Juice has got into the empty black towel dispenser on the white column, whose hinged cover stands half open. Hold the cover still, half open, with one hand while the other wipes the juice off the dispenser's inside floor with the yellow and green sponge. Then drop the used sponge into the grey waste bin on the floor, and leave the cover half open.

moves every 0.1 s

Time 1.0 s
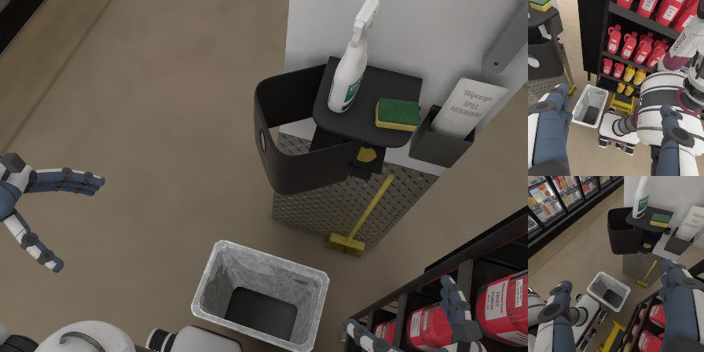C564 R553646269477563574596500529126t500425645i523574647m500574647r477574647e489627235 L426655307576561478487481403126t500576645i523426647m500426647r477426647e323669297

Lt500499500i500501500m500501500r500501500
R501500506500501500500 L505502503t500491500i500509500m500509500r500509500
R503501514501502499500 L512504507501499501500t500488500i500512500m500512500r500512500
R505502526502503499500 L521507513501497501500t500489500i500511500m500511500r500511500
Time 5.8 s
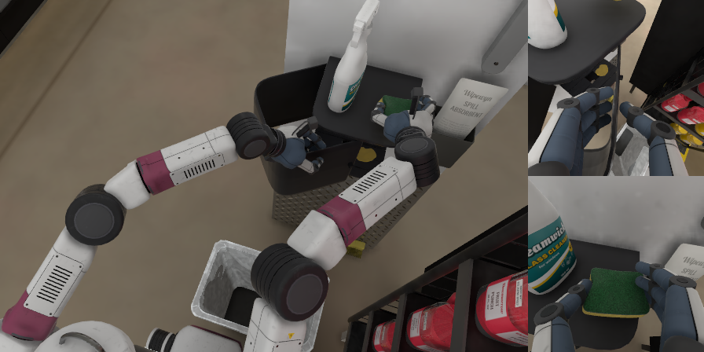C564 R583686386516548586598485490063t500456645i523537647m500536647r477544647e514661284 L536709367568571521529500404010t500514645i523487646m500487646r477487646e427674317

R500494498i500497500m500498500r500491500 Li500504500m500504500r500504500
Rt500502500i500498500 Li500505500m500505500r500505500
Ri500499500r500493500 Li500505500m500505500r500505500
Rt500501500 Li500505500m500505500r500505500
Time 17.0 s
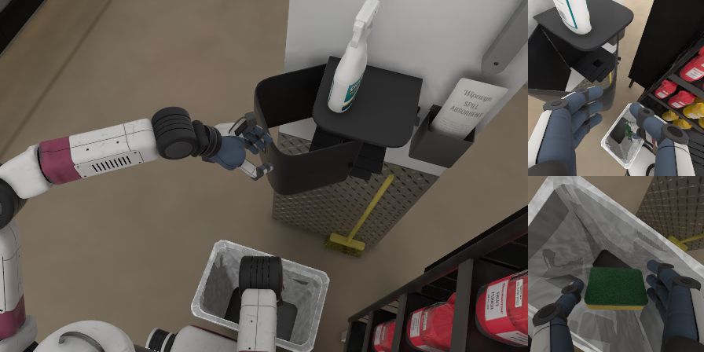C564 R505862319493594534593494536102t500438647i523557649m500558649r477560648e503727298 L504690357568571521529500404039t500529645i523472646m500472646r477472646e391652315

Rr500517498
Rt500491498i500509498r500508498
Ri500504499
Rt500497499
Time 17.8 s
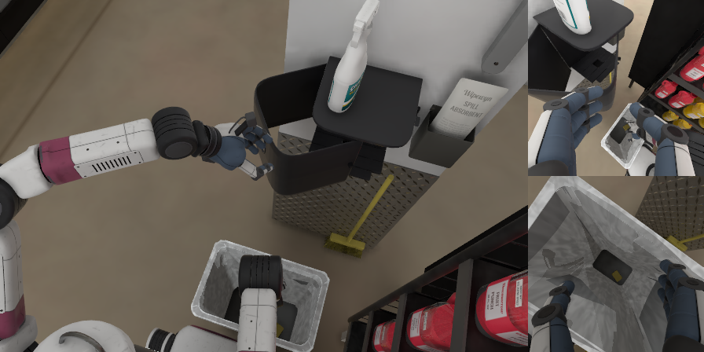C564 R505860319493594534593494536124t500428645i523570647m500570647r477571646e503726298 L504690357568571521529500404039t500529645i523472646m500472646r477472646e391652315

R498478503
R498471503r500499500e502471504
R498466504e503465503
R498464504e500463502
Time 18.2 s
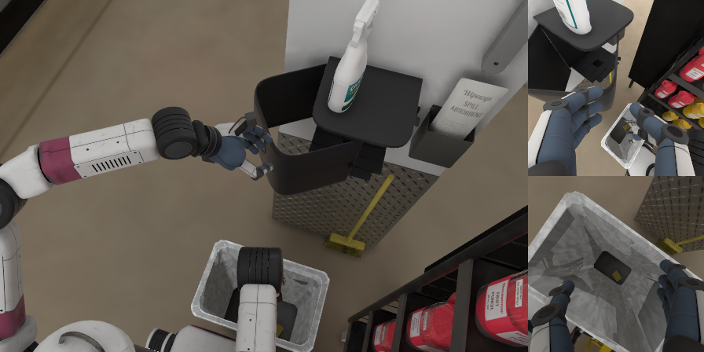C564 R504847321493594534593494536124t500428645i523570647m500570647r477570647e503715300 L504690357568571521529500404039t500529645i523472646m500472646r477472646e391652315

R498466504e500465501
R498470504e502468499
R499476503e501476499
R499483502e501482498
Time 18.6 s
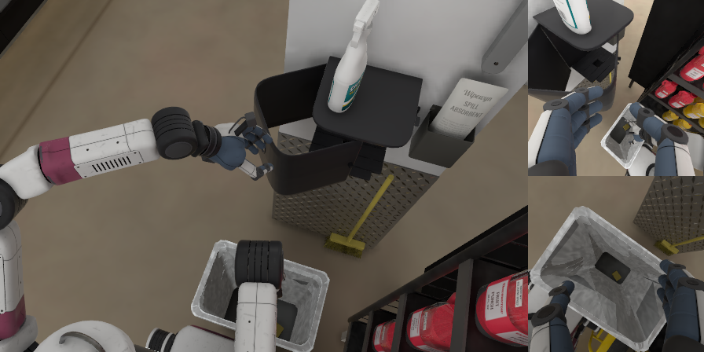C564 R503835322493594534593494536124t500428645i523570647m500570647r477570647e502702300 L504690357568571521529500404039t500529645i523472646m500472646r477472646e391652315

R499491501e500491499
Re499498500
R500499501
hold
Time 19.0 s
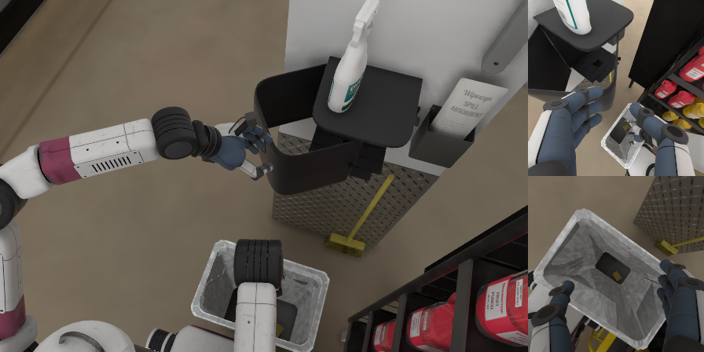C564 R503834322493594534593494536124t500428645i523570647m500570647r477570647e502700300 L504690357568571521529500404039t500529645i523472646m500472646r477472646e391652315

hold
hold
hold
hold
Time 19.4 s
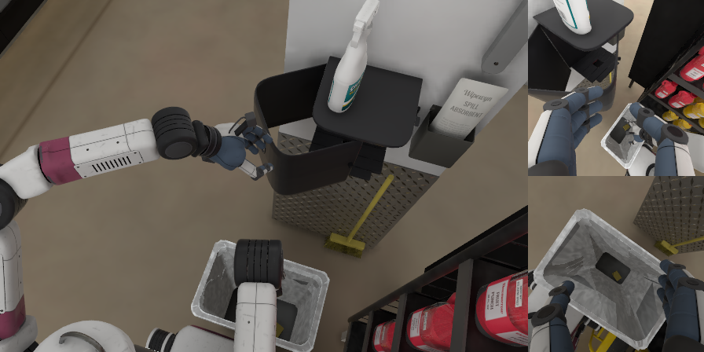C564 R503834322493594534593494536124t500428645i523570647m500570647r477570647e502700300 L504690357568571521529500404039t500529645i523472646m500472646r477472646e391652315

hold
hold
hold
hold
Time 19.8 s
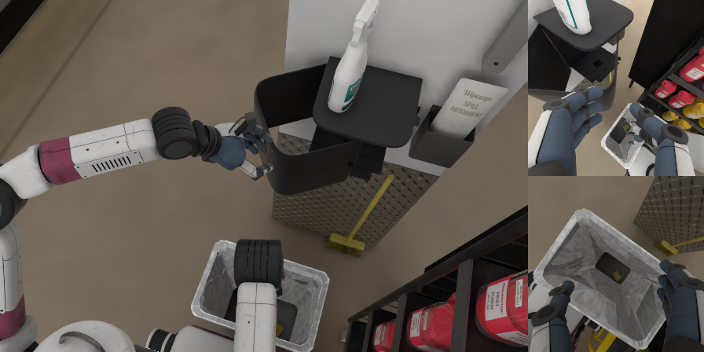C564 R503834322493594534593494536124t500428645i523570647m500570647r477570647e502700300 L504690357568571521529500404039t500529645i523472646m500472646r477472646e391652315

hold
hold
hold
hold
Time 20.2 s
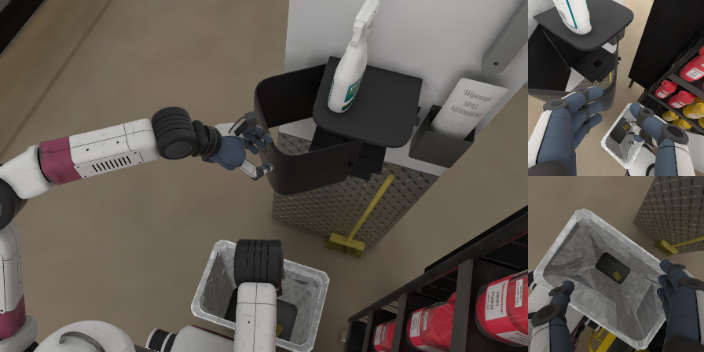C564 R503834322493594534593494536124t500428645i523570647m500570647r477570647e502700300 L504690357568571521529500404039t500529645i523472646m500472646r477472646e391652315

done
